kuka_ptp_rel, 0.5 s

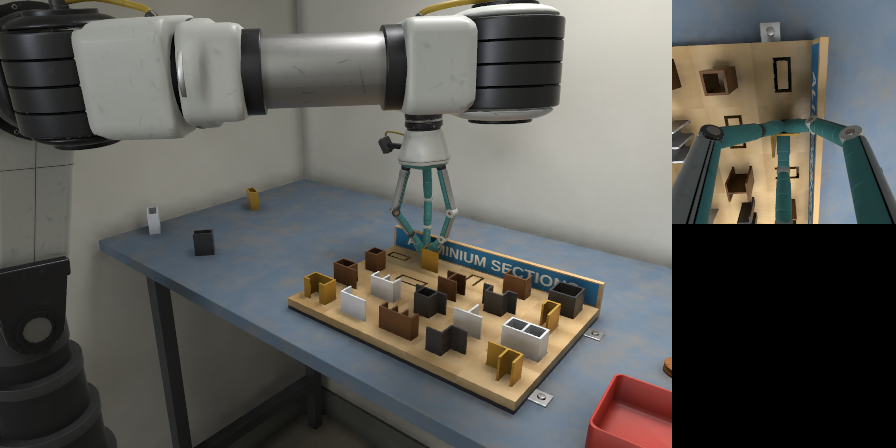R joints 97 49 -97 91 -92 87 -108, 570 -231 852, 1 -6 -100, 87 -50 4, 0, tips 0 -6 199, 5 2 199, -8 4 200. Torso joints 286. Base. Camera -139 -729 1217, 66 67 -35, 71 -71 -2

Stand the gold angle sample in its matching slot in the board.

PTP_REL {A1 -0.21, A2 -0.04, A3 -0.05, A4 -0.05, A5 -0.14, A6 -0.20, A7 0.01}
GRIP(0.0)
